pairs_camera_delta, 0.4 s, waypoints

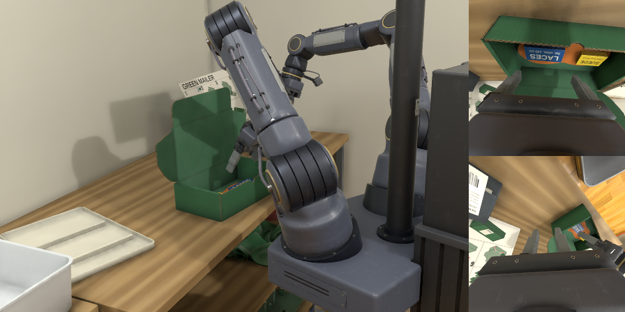R 134 -121 1702, -32 94 9, 32 20 -93, 33. L 25 16 1526, -37 73 57, -61 26 -75, 104. Base. Camera 578, -4 -95 -30

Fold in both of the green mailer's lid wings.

R: position x=-65 y=-10 z=-13 rotation rx=-8.7 ry=-26.9 rz=+6.1 | L: position x=-40 y=-41 z=-71 rotation rx=-2.9 ry=+10.7 rz=+2.6 grip=-36 | base forward=+0 left=+0 turn_left=+0.0
